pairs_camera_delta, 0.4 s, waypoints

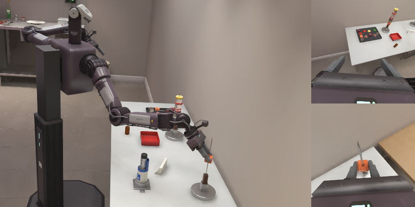R 244 245 1491, 59 81 5, -35 31 -88, 32. L -401 -347 2348, 66 74 13, -21 34 -92, 110. Base. Camera 950, 10 -93 -37

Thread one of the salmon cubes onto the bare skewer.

R: position x=-7 y=+61 z=+23 grip=-2 | L: position x=+0 y=+0 z=+0 | base forward=+0 left=+0 turn_left=+0.0
